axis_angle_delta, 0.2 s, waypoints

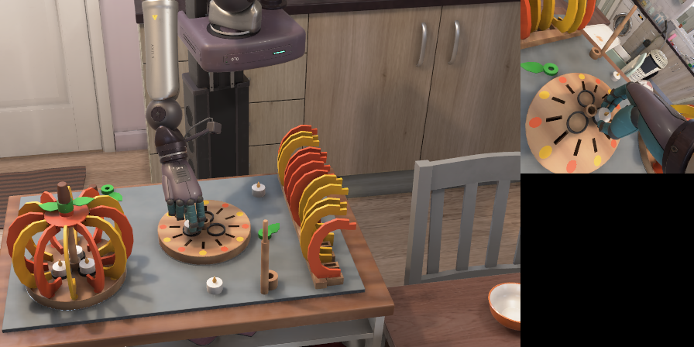R 540 -273 59, 0 0 -100, 100 1 0, 25, tips 15 26 124, 24 66 125, 6 66 126, -10 42 56, -22 42 51. Base. Camera 1829 -634 1076, -77 31 -56, 37 93 1

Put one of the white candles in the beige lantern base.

position: 0.0 0.0 -0.1; rotation: 0.13 0.06 -0.99 0.6; gripper: 1.1; thumb: 0.0 1.4 -0.4; index: -0.1 -0.8 -0.2; middle: 0.0 -0.7 -0.2; ring: 0.0 0.1 -0.1; little: 0.0 0.0 0.0
base: -0.1 0.0 0.0
